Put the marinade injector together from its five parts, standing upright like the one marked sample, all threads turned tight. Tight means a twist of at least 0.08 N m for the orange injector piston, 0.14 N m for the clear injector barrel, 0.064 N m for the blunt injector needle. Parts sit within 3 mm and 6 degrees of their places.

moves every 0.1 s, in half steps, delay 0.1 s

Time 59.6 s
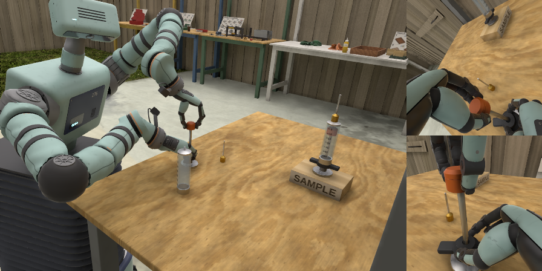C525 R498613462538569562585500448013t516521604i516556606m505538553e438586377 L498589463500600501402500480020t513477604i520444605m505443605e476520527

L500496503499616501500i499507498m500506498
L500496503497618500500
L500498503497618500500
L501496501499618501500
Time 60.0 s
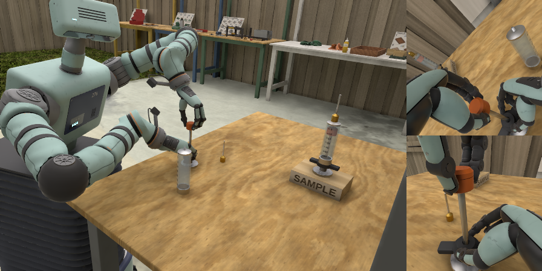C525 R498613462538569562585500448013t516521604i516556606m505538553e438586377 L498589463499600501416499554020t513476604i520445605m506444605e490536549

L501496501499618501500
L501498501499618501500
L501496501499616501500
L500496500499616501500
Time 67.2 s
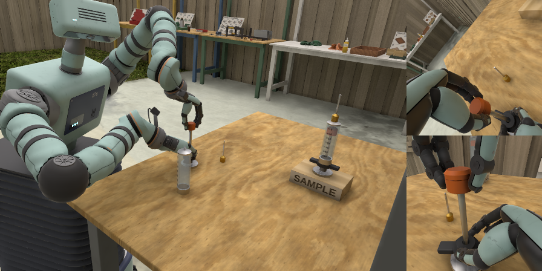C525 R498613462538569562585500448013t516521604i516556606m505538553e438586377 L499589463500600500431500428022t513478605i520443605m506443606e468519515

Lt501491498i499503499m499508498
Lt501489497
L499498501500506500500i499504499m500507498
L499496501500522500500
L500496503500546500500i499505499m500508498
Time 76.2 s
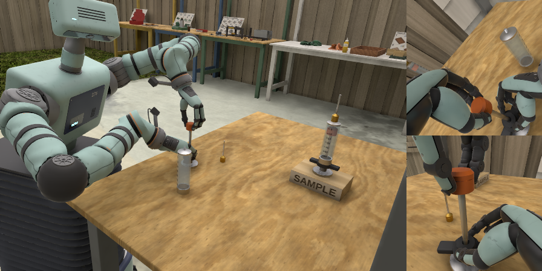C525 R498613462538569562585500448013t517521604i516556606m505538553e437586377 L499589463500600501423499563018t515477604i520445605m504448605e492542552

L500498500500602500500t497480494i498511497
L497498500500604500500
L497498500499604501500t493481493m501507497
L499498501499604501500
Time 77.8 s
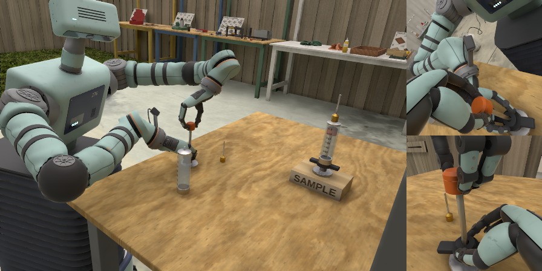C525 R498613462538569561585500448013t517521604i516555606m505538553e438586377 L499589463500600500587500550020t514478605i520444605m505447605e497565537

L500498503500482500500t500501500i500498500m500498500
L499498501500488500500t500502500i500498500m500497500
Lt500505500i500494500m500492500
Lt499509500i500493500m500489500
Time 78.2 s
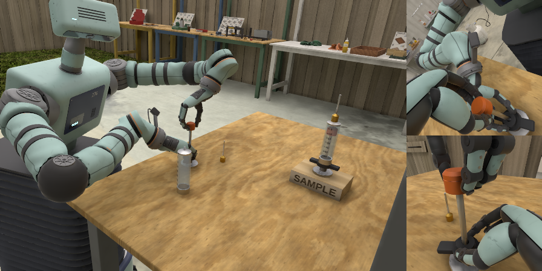C525 R498613462538569561585500448013t517521604i516555606m505538553e437586377 L499589463500600500581500559025t514480605i520442605m505444605e498566540

Lt499506500m500492500
Lt499503500
Ri500478492 L501498501500498500500
R499500504t497516496i499483494m500500501 L501494501500492500500
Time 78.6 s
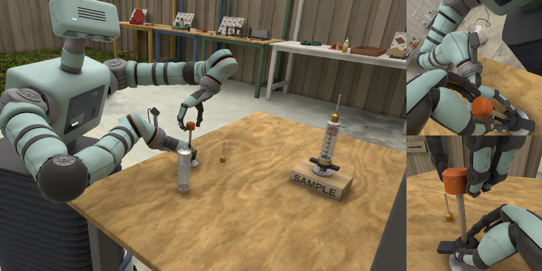C525 R498613462538569561585500448013t517521604i516555606m505538553e437586377 L499589463500600500581500559039t513486605i520435605m505435606e498566540

R499492504t497502499i499497499m500499505 L499490501500486500500m500501500
R499492501t497491500i498511500m500499507 L499480501500470500500
Rt498488500i499514500m500500505 L497468500500454500500t499501500i500499500m500499500
Rt498488500i498516499m500500505 L495454486500452500500t500507500i500493500m500493500
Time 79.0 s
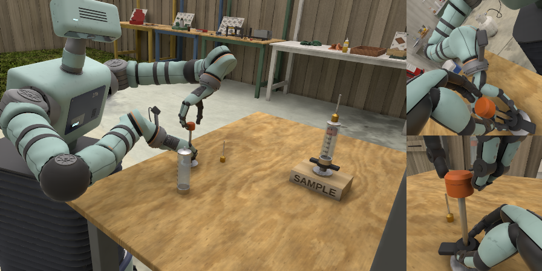C525 R498613462537570561585500448018t514517604i514560606m505537558e438585377 L499587463500600500569500572039t513486605i520435605m505436606e498565543

Rt499494500i499507499 L494442465500456500500t500509500i500492500m500491500
Rt500498500i500501500 L493450435500460500500i500493500
L491470409500464500500t500504500
R499508504499500501500t500501500 L489492397499464499500
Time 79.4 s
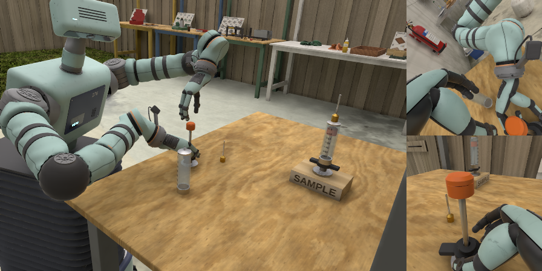C525 R498612462537570561585500448032t513509604i513570605m505537562e438585377 L498576452500600501542499591055t513494605i520427606m505427606e496557541

R497516508494500503500t500503500i500498500 L488506395499466499500
R497512508494500503500t500506500i500495500 L489520405497468500500
L490534418496470499500
Rt500505500i500495500 L493538446497476497500
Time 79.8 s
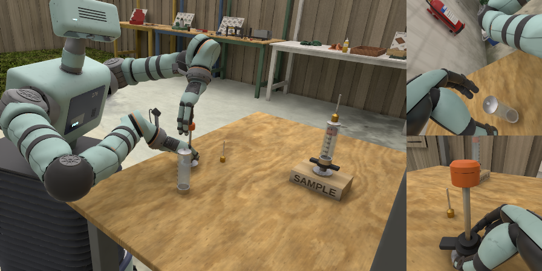C525 R498615463536572559585500448027t513512604i513566605m505537562e439586379 L496579430499600501518499598056t513495605i520426606m505427606e492553524

R499498501t500504500i500495500 L496532476499484499500
Rt500504500i500495500 L497518494
Rt500501500i500499500 L497506500
R497500503t500509498i501490498m500500499 L497500503499500499500
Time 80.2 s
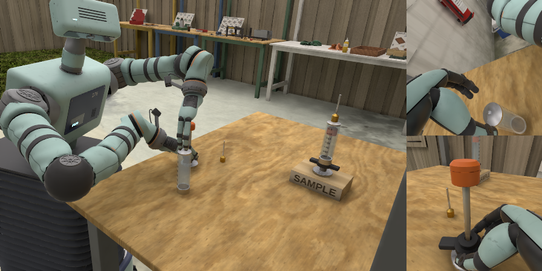C525 R498615463536572559585500448022t513516604i513563606m505537562e439586379 L496585424499600500508500600056t513495605i520426606m505427606e491555518

R497504503t502522494i503478493m500500497
Rt503532488i505467487
Rt502531489m500500497
Rt502531488i505468487m500500497
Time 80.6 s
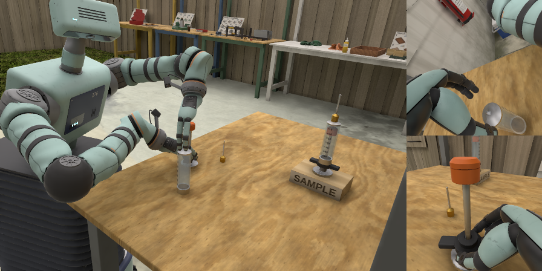C525 R498616463536572559585500448018t514518604i512561605m505537560e439587379 L495585424500600500508500600056t513495605i520426606m505427606e491555519

hold
R499502501m500500497
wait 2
Rm500500498
L499498504
hold
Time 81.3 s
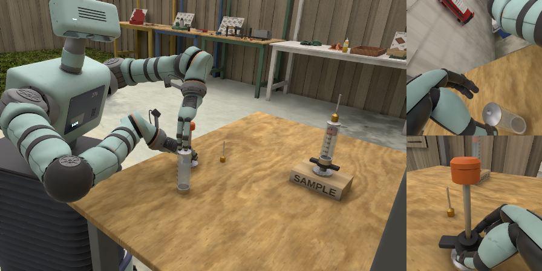C525 R498616463536572560585500448018t514518604i512561605m505537555e439587379 L495585425500600500508500600056t513495605i520426606m505427606e491555519

Rt501531488m500501498
hold
L499498501t500496500i500504500m500505500
L500504503
L500516503t500496500i500504500
L500530503t500497500i500501500
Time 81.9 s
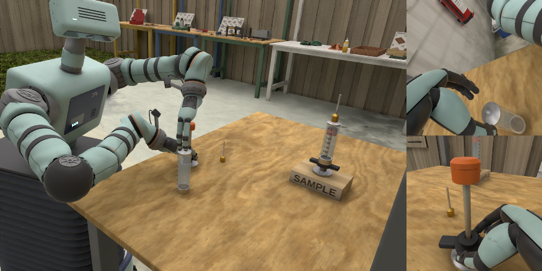C525 R498616463536572559585500448019t514518604i512561605m505538552e439587379 L495586425500600500508500600051t513493605i520429606m505430606e491556519

L499538501t499500500i500501500
L499530501t500497500i500502500m500502500
L499518501t500491499i500505500m500505499
L499508501t500497500i500503500m500504500
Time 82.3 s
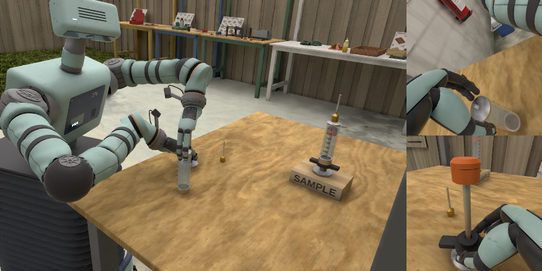C525 R498616463536572559585500448019t514518604i512561605m505538552e439587379 L496593425500600500508500600047t513491605i520431606m505432606e493560520

Rt500531489i506467487 Lt500496500i500505500m500505500
Lt500496500i500505500m500505500
Lt500496500i500506500m500505500
Lt500496500i500506500m500505500
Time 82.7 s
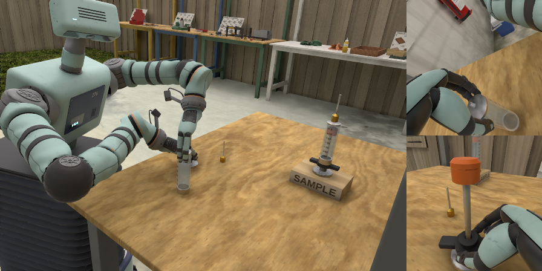C525 R498616463536572559585500448019t513518604i512561605m505538552e439587379 L496594425500600500508500600035t513485605i520437606m505438605e493561520

Lt500501500i500506500m501500500
Lt500495499i500502499m500502499
Lt501487497i499505498m500505498
Lt501482496i499506498m499507498
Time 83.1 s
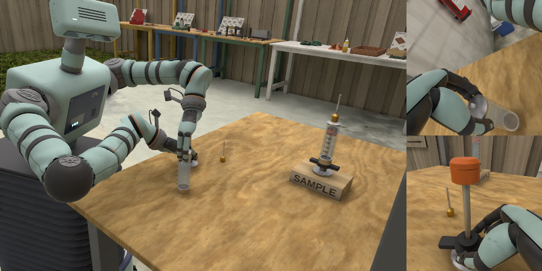C525 R498616463536572559585500448019t513518604i513561605m505538552e439587379 L496594425500600500508500600032t513485605i520441606m506440605e493561520

Lt501485497
Li499507499m500507498
Lt501486497i499508499
L500490503t501485497
L500476503i499508498m500508498
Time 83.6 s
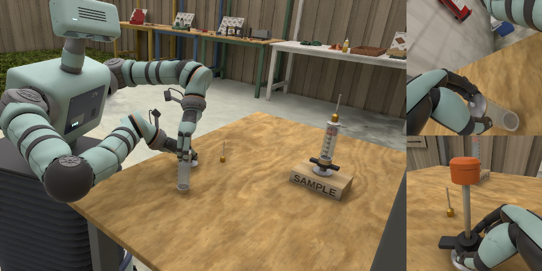C525 R498616463536572559585500448019t513518604i513561605m505538552e439587379 L496594425500600500508500600029t513482604i520440605m505441605e493561520

L499454504500490500500t501484497
L498430507500466500500t501484496i499509498e489436508
L500416514500444500500t502481495i499509498m500509497e483416517
Rt500532488i505468487 L498410524500434500500t502479494i499510497e477408519
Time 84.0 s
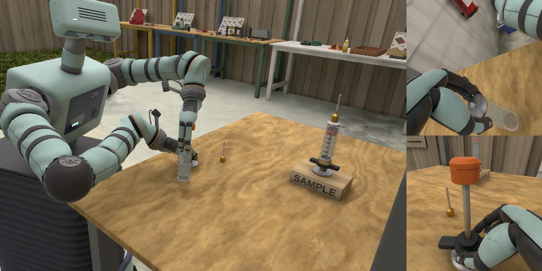C525 R498616463536572560585500448019t513518604i513560605m505538552e439587379 L496585425500600500496500600029t513482604i520441605m505441605e491553521

L499412537500430500500
L502416548500428500500t502480495
L503422558500428500500
L503432567500428500500
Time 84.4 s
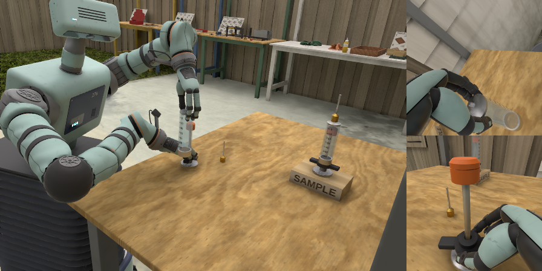C525 R498616463536572560585500448019t513518604i513561605m505538552e439587379 L496567432500600500447500585028t513482604i521441605m506441605e485532527

L503442575503428500500
L504454582503428500500
L505468586501430501500
L505490586501432501500e477474528
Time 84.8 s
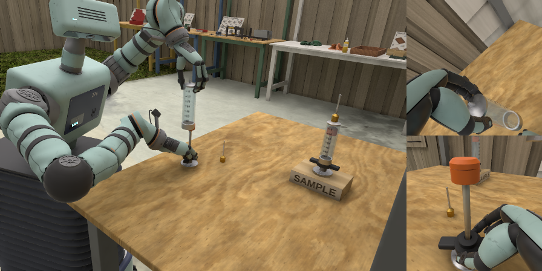C525 R498616463536572560585500448019t513518604i513561605m505538552e439587379 L497555448500600499410500544029t513482604i521441605m506441605e474516534

L504506574503440500500e494492517
L503518544503456500500e501500501
L501520518503474500500e504506490
L498512507e507508490
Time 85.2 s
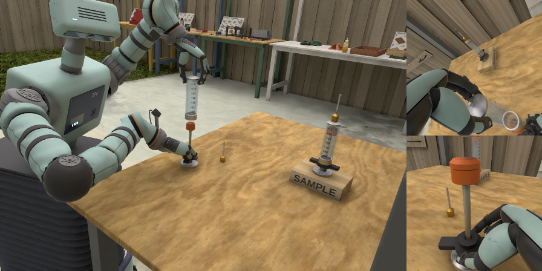C525 R498616463536572560585500448019t512518604i513561605m505538552e439587379 L499555463500600499400500502028t513482604i521441605m506441605e471512539

hold
hold
hold
L499500501501500501500
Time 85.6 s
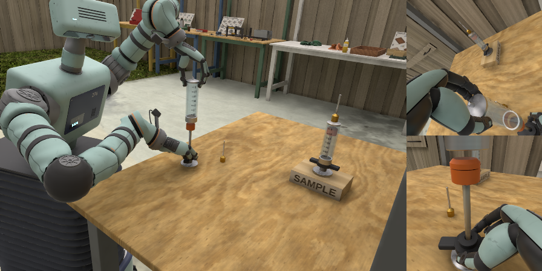C525 R498616463536572560585500448019t512518604i513561605m505538552e439587379 L499557464500600500400500497028t513482604i521441605m506441605e471512539

L497504500503500500500
L497510500503500500500
L497518503503498500500
L497530503503492500500
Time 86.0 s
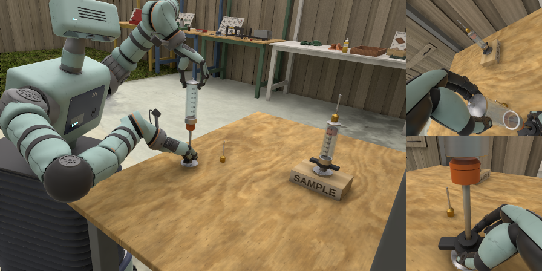C525 R498616463536572560585500448019t512518604i513561605m505538552e439587379 L498559464500600501400500497028t513482604i521441605m506441605e471513538

L499542501501484499500
L499552501500476500500
L499560501500470500500t503480495i498510498
L499560501500468500500
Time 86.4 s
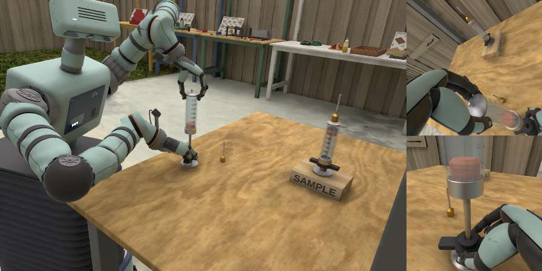C525 R498616463536572560585500448019t512518604i513561605m505538552e439587379 L498569464500600503401500486028t513482604i521441605m506441605e471514534

L499556501500470500500
L499542501500476500500
L497524503500484500500
L497508503
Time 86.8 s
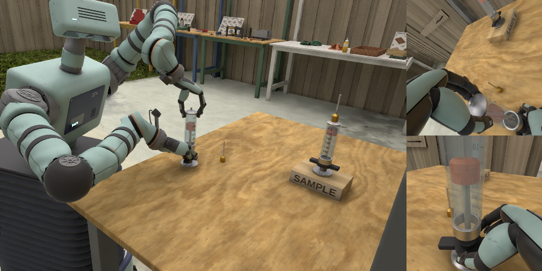C525 R498616463536572560585500448019t512518604i513561605m505538552e439587379 L498580464499600503406500466029t514482604i521441605m506441605e470515526

L499500501
hold
hold
L499498501497500500500
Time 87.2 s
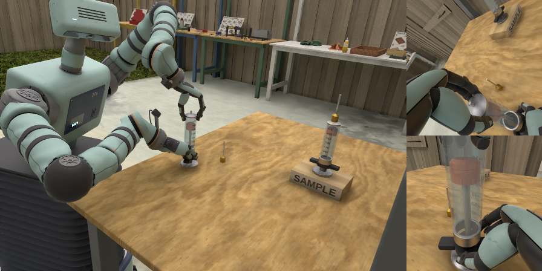C525 R498616463536572560585500448019t512518604i513561605m505538552e439587379 L498583464499600503408500462029t514482604i521441605m506441605e470515525

Rt502532488i504468487 L499500501496498499500
L499502501499494499500
L497502503499488499500
L499500501500478500500
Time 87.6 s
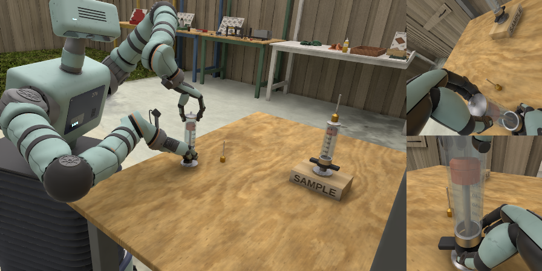C525 R498616463536572560585500448019t513518604i514561605m505538552e439587379 L498584464499600501408500460029t514482604i521441605m506441605e470515524

L499500501500468500500
L499500501500462500500
L499498501500462500500
L499500501500470500500
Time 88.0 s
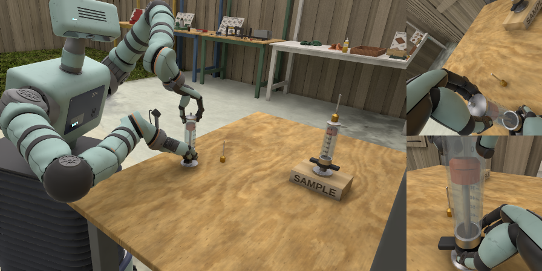C525 R498616463536572560585500448019t513518604i514561605m505538552e439587379 L498584464499600501420500440029t513482605i521441605m506441605e466515518

L500500503500478500500
L499500504500488500500
hold
hold
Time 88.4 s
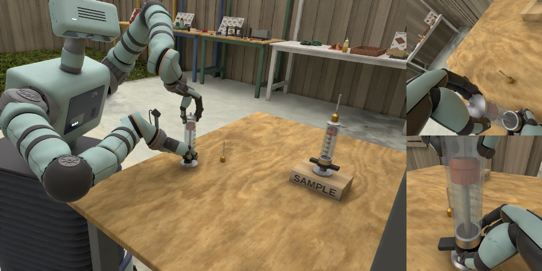C525 R498616463536572560586500448019t512518604i514561605m505538552e439587379 L498584464499600501431500428028t510482604i521441605m506440605e464515514

Rt504532488 L499500501500518500500t507481495i497510497e520508515
L499500501500542500500t507483496i497509498
L500500503499574501500t507484496m500509497
L500500503499602501500t504484496i499508498m500508497
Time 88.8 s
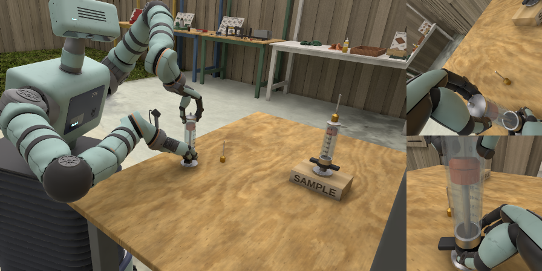C525 R498616463536572560586500448019t513518604i514561605m505538552e439587379 L498584464500600501421501439029t513482605i520441605m506441605e467515518

L499500501500614500500t501485496m500507498
L499500501500616500500t498485496m500506498
L497500500499618501500
L499500501499618501500t498486497
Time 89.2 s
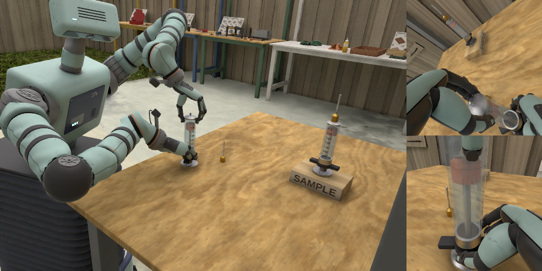C525 R498616463536572560585500448019t513518604i514561605m505538552e439587379 L498585463500600502401500515029t516482604i519440605m505441605e481523539

L499500501497618500500i499508498
L499500501497618500500t499486497
L497500503499618501500i499507499
L499500501499618501500
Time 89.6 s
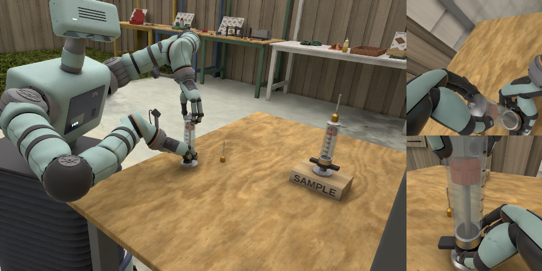C525 R498616463536572559585500448019t513518604i514561605m505538552e439587379 L498585463501600502449499586029t514482604i519441605m506441605e491542557

L499500501497618500500
L499500501499618501500
L499500501499616501500
L499500501499612501500t499490498i500505499m500505499
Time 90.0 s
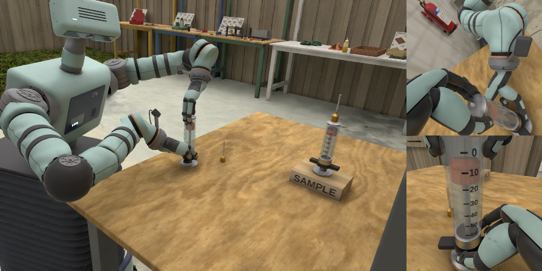C525 R498616463536572559585500448019t513518604i514561605m505538552e439587379 L498585464501600501535499594029t514482604i519441606m506441605e496557554

L499500501499588501500t500496500i500502500m500502500
L497500500500554500500t500501500i500499500m500499500e500524445
L497500503500510497500i500498500
L499500504500470497500t500501500i500498500m500498500
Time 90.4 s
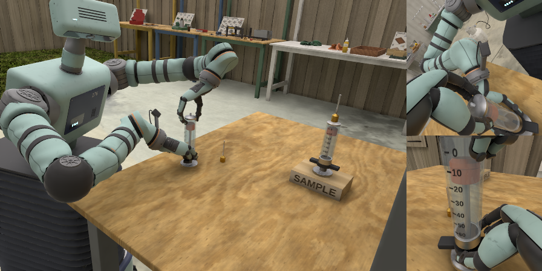C525 R498616463536572559585500448019t514518604i514561605m505538552e439587379 L498585463500600499584501555031t514484605i519440606m505440605e497563540

L499498504500430500500t500502500i500497500m500497500
L499498501500398500500t500505500i500494500m500494500
L500498503500386500500
L499496501499384499500t500502500
